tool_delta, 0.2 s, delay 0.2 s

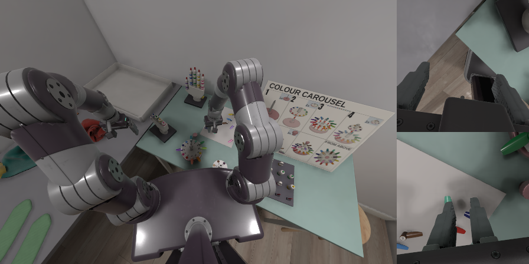R 82 700 424, -1 100 -1, -98 -1 -19, 23. L -357 565 322, 0 100 1, 99 0 14, 94. Base. Camera 748, 0 86 50, 100 0 0

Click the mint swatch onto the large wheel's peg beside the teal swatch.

R469473512501499510500 L500500500500500500500 B500500500
